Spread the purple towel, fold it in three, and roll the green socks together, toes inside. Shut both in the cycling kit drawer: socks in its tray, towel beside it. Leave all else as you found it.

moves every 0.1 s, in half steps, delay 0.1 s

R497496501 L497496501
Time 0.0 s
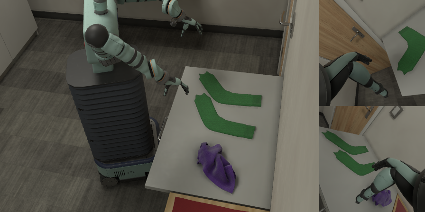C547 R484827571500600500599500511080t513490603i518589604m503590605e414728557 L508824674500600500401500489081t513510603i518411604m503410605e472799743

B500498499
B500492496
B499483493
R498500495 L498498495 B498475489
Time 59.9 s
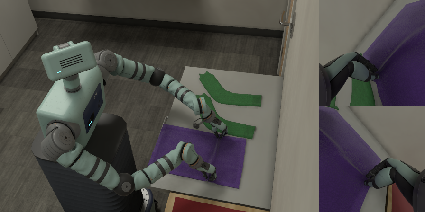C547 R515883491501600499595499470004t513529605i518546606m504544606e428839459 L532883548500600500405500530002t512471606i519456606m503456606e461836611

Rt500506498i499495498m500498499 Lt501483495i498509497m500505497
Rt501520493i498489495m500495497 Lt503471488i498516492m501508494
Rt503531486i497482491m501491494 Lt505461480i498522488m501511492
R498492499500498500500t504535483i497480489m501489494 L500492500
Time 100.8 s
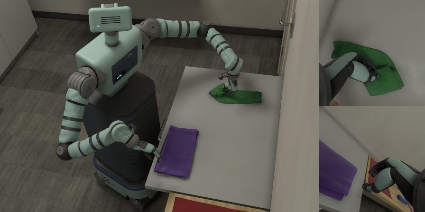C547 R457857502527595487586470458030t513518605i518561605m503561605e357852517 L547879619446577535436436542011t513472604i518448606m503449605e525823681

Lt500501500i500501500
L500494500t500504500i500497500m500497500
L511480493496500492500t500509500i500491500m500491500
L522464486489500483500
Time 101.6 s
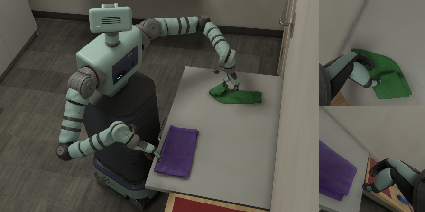C547 R457857502527595487586470458030t513518605i518561605m503561605e357852517 L550870617469593521423462551033t513483604i518437605m503437605e524819689

L472472526468506457500
L470482532467514461500
L467496540467522466500
L465506547469528466500
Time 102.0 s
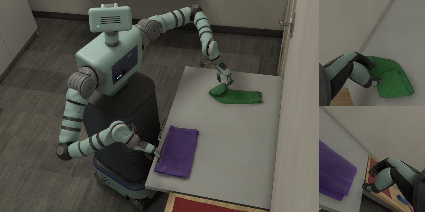C547 R457857502527595487586470458030t513518605i518561605m503561605e357852517 L544865624503600494423506563034t513483604i518437605m503437605e511811714

L464510549469530466500
L465512547468530470500
L471510541475526475500
L480508535482518479500
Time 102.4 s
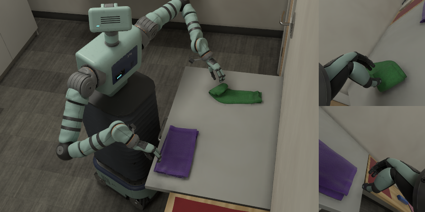C547 R457857502527595487586470458030t513518605i518561605m503561605e357852517 L537867631520594472441535573034t513483604i518437605m503437605e498808726

L490506522489508488500
hold
hold
hold
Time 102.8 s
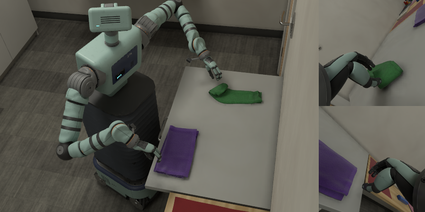C547 R457857502527595487586470458030t513518605i518561605m503561605e357852517 L536868634525590464448544574034t513483604i518437605m503437605e488814732

hold
hold
L498514493500502500500
L498534482500506500500
L498546476500508500500
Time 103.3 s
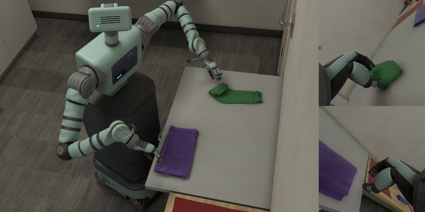C547 R457857502527595487586470458030t513518605i518561605m503561605e357852517 L536870634525590464449543574034t513483604i518437605m503437605e489816732

L498550476500506500500
L499542485500504500500
L499528491t500498500i500502500m500503500
L499512497t500496500i500504500m500505500
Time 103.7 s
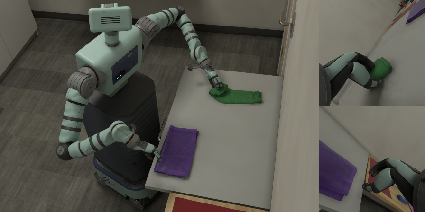C547 R457857502527595487586470458030t513518605i518561605m503561605e357852517 L536881629523590463452543576034t513483604i518437605m503437605e490826728

L499502502
Lt500497501i500504500m500505500
L500500500i500504500m500505500
Lt500498500i500504500m500505500
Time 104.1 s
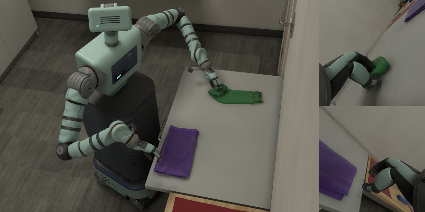C547 R457857502527595487586470458030t513518605i518561605m503561605e357852517 L536882628523590463452544576025t513479604i518441605m503442605e491827727

Lt500497500i500504500m500505500
Lt500497500i500504500m500506500
Lt500497500i500504500m500506499
Lt500496500i500505500m500507499
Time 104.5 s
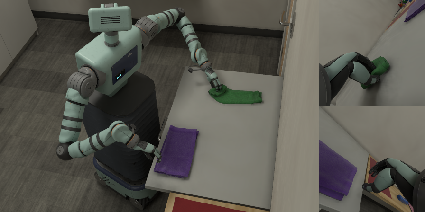C547 R457857502527595487586470458030t513518605i518561605m503561605e357852517 L536883628523590463452544576015t513475604i518446605m503448606e491828727

Lt500496500i500505500m500507499
Lt500496500i500506500
Lt500495500i500506500m501502499
Lt500495500i500507499
Lt500494500i500509499
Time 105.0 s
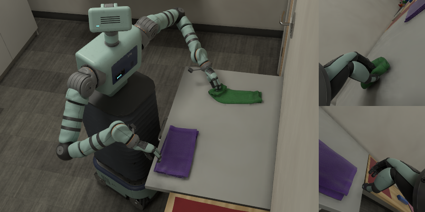C547 R457857502527595487586470458030t513518605i518561605m503561605e357852517 L536882628524590463453544576010t513472605i518450607m503450606e491828727

Lt500493499i500505499m500502499
Li499504498
Lt501484495i498513496m500506498
Lt503474488i498522491m500510495
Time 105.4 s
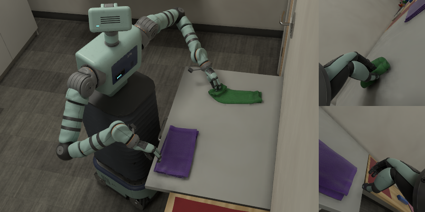C547 R457857502527595487586470458030t513518605i518561605m503561605e357852517 L536882628523590463452544576008t513471606i518451607m504449606e491828727

Lt504467482i498528487m501513494
L499496502501500503500t504467482
L508482496513496511500
L514468490527492520500
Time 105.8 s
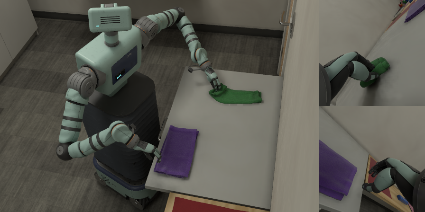C547 R457857502527595487586470458030t513518605i518561605m503561605e357852517 L536882628523590463452543576004t513468605i517452607m504452605e491827727

L525456483539488528500
L536450483546482533500m499511495
L549456481545474536500i498527487
L556468473540470539500
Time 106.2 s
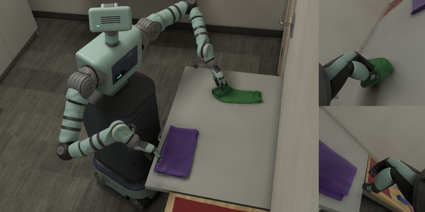C547 R457857502527595487586470458030t513518605i518561605m503561605e357852517 L541875626507599491439511579004t513469605i517452607m505453605e509806716

L558478465537468540500
L564490463535466539500t505466482m501511495
L566512461531464540500
L567530464527464539500i497526487
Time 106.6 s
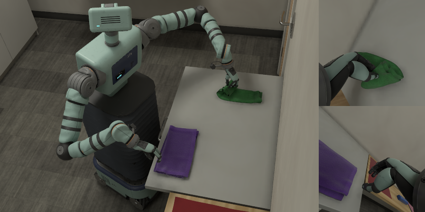C547 R457857502527595487586470458030t513518605i518561605m503561605e357852517 L554871620475595517425470559003t512469605i518454607m504453605e522811696

L559534469523468533500t505465481
L544530477516474527500
L521518488510484514500t504473487i498518491m499507496
L503506497t502490496i499502498m499500499
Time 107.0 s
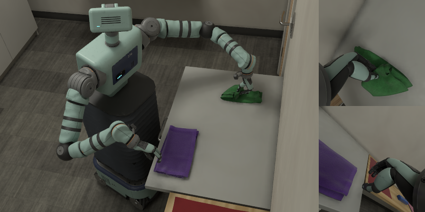C547 R457857502527595487586470458030t513518605i518561605m503561605e357852517 L567878613444580523427439532003t511470605i519455606m505453605e528818668

Lt502502499i500492500m499494500
Lt502504499i500491499m500494500
Li500494499m500495500
Lt501504500i500498499m500498500
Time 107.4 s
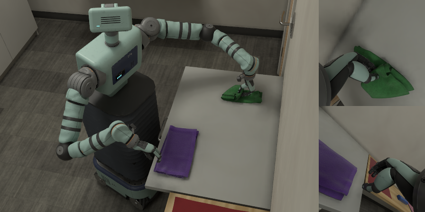C547 R457857502527595487586470458030t513518605i518561605m503561605e357852517 L567878613444580523426439530011t512472604i518448606m503448605e528818668

Lt501501500
L502494501499500497500t500503500i500498500m500498500
L515476494495500490500t500508500i500492500m500492500
L525456489491500478500t500511500i500489500m500489500
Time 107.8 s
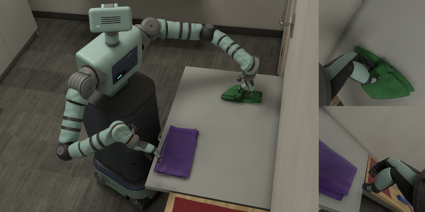C547 R457857502527595487586470458030t513518605i518561605m503561605e357852517 L568878613445580523426440530017t513475604i518446605m503446605e528818668

L511448499484500461500i500492500
L484448509478500448500
L465452516474502445500
L457460515474508447500
